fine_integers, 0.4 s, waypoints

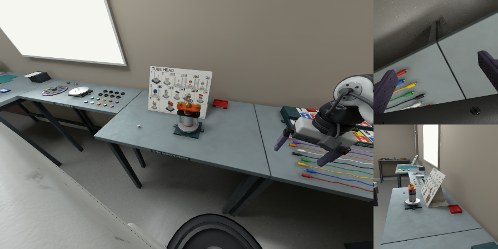R 619 -171 198, 0 0 -100, 0 100 0, 110. Base. Camera 241 38 543, 65 35 -67, 47 -88 0
61909,-17073,19842,8,31390,28,11000,0,0,0

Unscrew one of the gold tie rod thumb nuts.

62060,-16939,19747,3,31411,1,11000,5556,4814,0
